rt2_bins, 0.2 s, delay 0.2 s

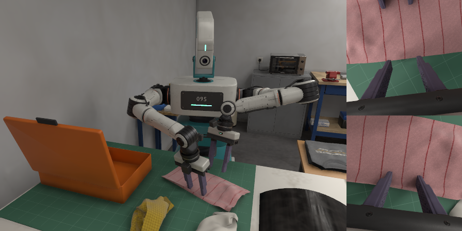R 486 19 17, -23 13 -97, 48 88 0, 54. L 352 92 44, 22 -12 -97, -47 -88 0, 56. Base. Camera 1317 96 629, -92 -19 -34, -19 98 -1

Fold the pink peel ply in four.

0 130 126 128 128 128 128 147 128 128 128 128 128 128 144 128 128 128
